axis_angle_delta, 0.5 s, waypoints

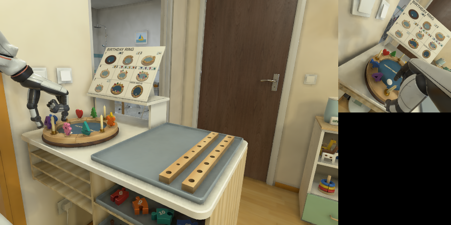R 454 381 98, 5 1 -100, 100 0 5, 45, tips 21 21 176, 21 112 178, 9 62 105, -14 57 94, -30 56 84. Base. Camera 53 -385 326, 84 49 -24, 51 -86 4

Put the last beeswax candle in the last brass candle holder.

position: 0.1 -0.9 5.2; rotation: 0.17 0.44 0.88 0.8; thumb: 0.0 0.0 0.0; index: 0.0 0.0 0.0; middle: 0.0 0.0 0.0; ring: 0.0 0.0 0.0; little: 0.0 0.0 0.0
base: 0.0 0.0 0.0
